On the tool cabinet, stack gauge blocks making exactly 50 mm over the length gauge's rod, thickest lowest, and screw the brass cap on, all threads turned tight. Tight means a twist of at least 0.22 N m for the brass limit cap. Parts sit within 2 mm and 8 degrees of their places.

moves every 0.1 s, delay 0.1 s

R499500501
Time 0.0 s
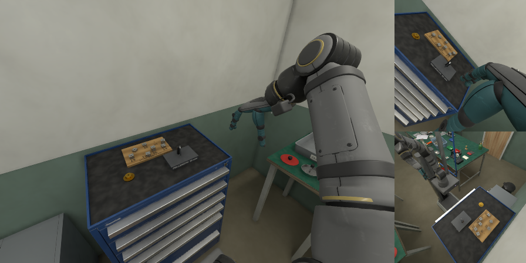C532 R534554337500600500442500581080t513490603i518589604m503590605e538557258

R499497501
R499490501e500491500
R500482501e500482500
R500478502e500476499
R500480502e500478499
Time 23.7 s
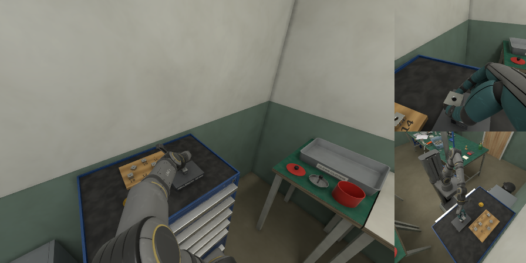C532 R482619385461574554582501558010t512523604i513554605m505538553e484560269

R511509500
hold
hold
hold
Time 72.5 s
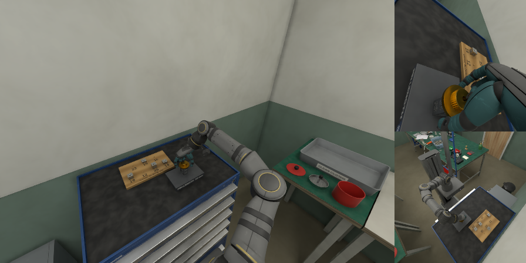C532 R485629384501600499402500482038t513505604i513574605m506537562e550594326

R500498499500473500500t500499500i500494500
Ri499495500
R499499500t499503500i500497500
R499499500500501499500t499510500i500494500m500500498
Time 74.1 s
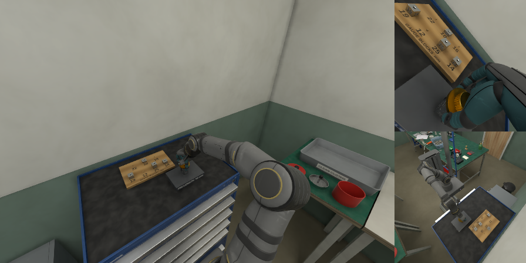C532 R484630384501600498444502583023t512514604i515562605m506537554e539560301

R511497505502575499500t500505500i497494499e455493497
R514497504502578499500t499495501i497505501m500499510e482506522
R516497503502580498500t498492502i496508501m500499511e494517542
R515498502503570498500t499494501i495506500m500500511e497522548
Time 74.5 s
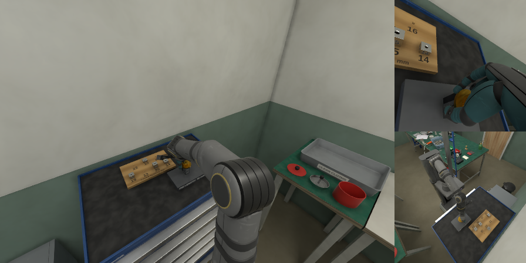C532 R483630384499600497507503600014t514521603i518558605m505538554e522554297

R507499499502547498500t499497500i495497499
R501499500502525498500i497496499m499500503
Rt499501499i497495499
Rt500502499i498494499
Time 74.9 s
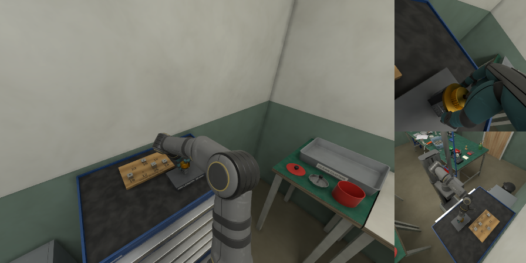C532 R486629385499600500570500571028t512512605i512569606m505537565e520559308

Ri499494499
Rt500503500i500493500
R500500500t500499500i500497500m500499500
Rt500493500i500503500
Rt500490500i500506500m500500499
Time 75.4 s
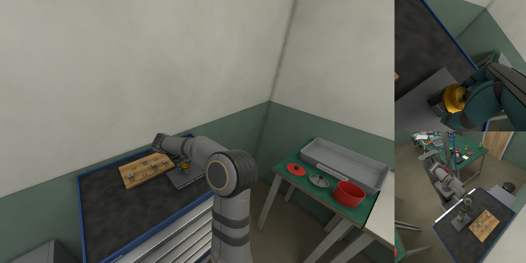C532 R486629385500600501572500569028t512511604i511568605m505536565e519560309

Rt500491500i500507500
Rt500496500i501505500
Rm500500498
Ri501501500
R500499500500499500500i501500500
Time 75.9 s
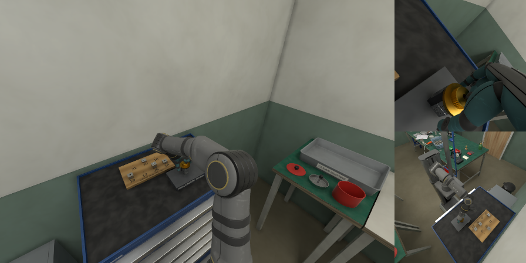C532 R486629385500600501572500569041t512503604i512576605m505536563e519560309

R500499500500496500500
R500499501500489500500
R500500501500480500500
R501500501500467500500
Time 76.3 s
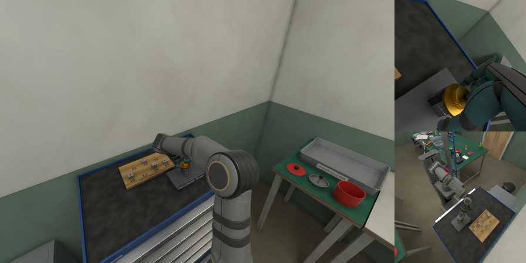C532 R486629385500600501568500574040t512503604i513576605m505536562e520559308

R501500501500452500500
R501500501500441500500
R501500500500435500500
R500499501500433501500
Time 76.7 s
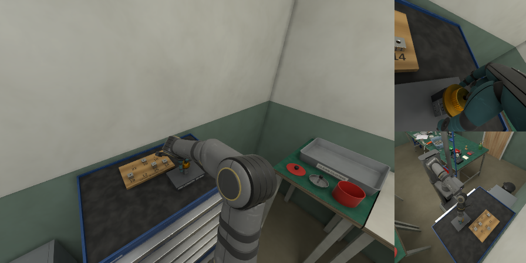C532 R486629385500600499525501597040t512503604i513576605m505536562e524556300

R501498501501432501500
R501496502501432502500
R501495502501432502500m501501501
R501495502501431502500
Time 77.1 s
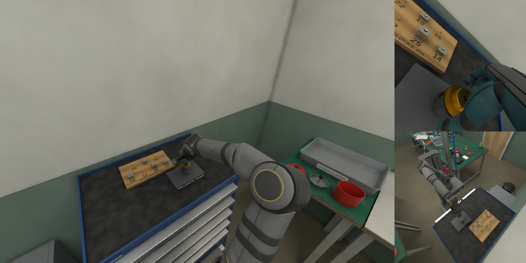C532 R486629385501600499454501589040t512503604i513576605m505536562e541561301

R501497501501431502500
R500499500500431502500
R500500500500431501500t500501500i500499500m499500500e493554547
R500501499499439501500t500502500i500498500
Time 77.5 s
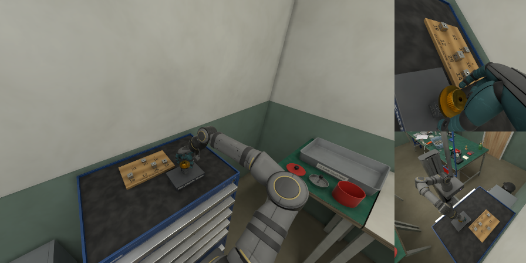C532 R486628385500600500407500536041t512503604i513576605m506537563e558584314

R499501499500449501500t500507500i500493500m500500498
R499500499500466500500t500503500i500497500m500500499
R499500499500481500500t500504500i500495500
Rt500499500i500501500m500500501
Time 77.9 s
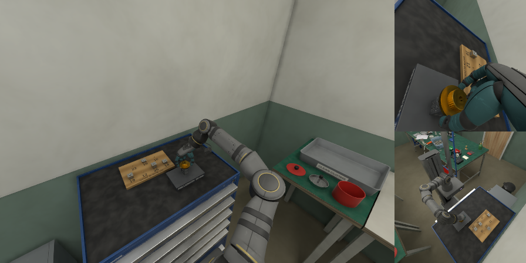C532 R486628385499600500401499485034t512507604i513571605m505537562e552595325

hold
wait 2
R499500501t500501500i500499500
Rt500505500i500495500
hold
